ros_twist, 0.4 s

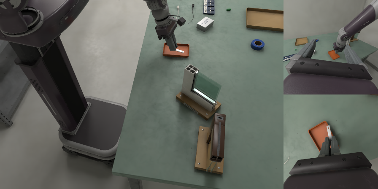R 466 152 51, 37 -6 -93, -15 -99 1, 9. L 267 298 273, 94 -35 -7, -35 -92 -14, 94. Camera 608 -639 793, -21 55 -81, 95 30 -5

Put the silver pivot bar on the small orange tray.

right_twist: {linear: {x: -0.003, y: 0.051, z: -0.004}, angular: {x: -0.01, y: 0.00, z: 0.20}}
right_gripper: {position: 0.000}
left_twist: {linear: {x: 0.000, y: 0.000, z: 0.000}, angular: {x: 0.00, y: 0.00, z: 0.00}}
left_gripper: {position: 0.094}
